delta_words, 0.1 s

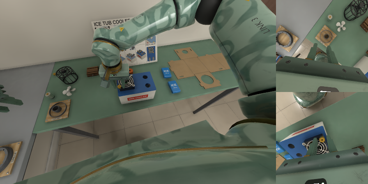R -92 370 261, -1 100 2, -100 -1 -7, 31. L -458 309 130, -19 95 24, 77 0 64, 32. Base. Camera 520, 0 85 52, 100 0 0

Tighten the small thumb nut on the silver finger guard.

R down 1 away 1 cw 7 close 27 L right 0 B500500500
